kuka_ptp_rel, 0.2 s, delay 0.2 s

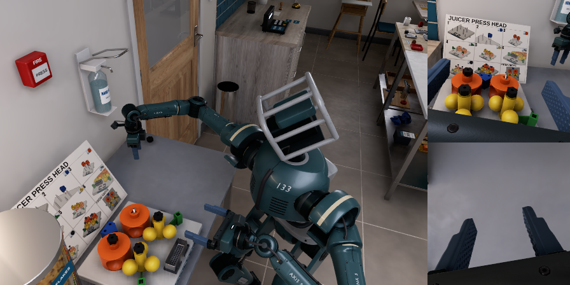R joints 90 91 -80 89 -91 102 31, 352 -573 141, -3 -1 -100, -55 -84 2, 56. L joints 76 54 -70 138 36 -27 -130, 400 -3 301, 48 -87 -7, -88 -48 -7, 110. Torso joints 319. Base. Camera 741 500 1078, -47 -63 -62, -82 57 4

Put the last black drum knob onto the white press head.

R: PTP_REL {A1 -1.54, A2 2.83, A3 -0.25, A4 -4.58, A5 -0.63, A6 -1.61, A7 -18.50}
R: GRIP(58.9)
